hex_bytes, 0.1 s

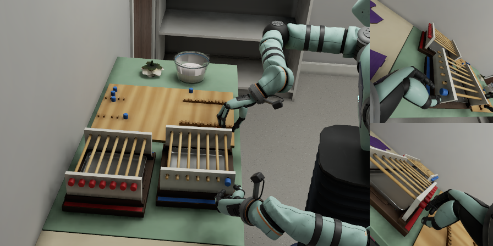R 166 800 1223, -23 96 -18, -97 -23 -2, 14, tips 13 26 105, 20 53 105, 6 53 105. L 146 800 938, 11 22 97, 88 -48 1, 11, tips 13 -23 104, 13 -56 105, 6 -36 62. Base. Camera 890, 2 54 84, 100 -4 0

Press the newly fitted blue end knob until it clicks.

800800800800800800D278008008008008008008008008007FC80C7FC83A75E8A3DBF800800800800800800800800800800800800
